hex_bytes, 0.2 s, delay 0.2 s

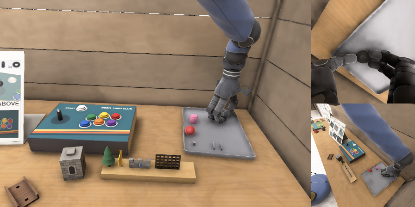R 281 435 713, -1 100 -1, -77 -1 -64, 30, tips 0 -28 158, 15 24 160, -15 24 160. Base. Camera 443, 1 47 88, 100 -3 0

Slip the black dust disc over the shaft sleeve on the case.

7B888E6BE802801784E6E80080080080080C80080080C800801800804
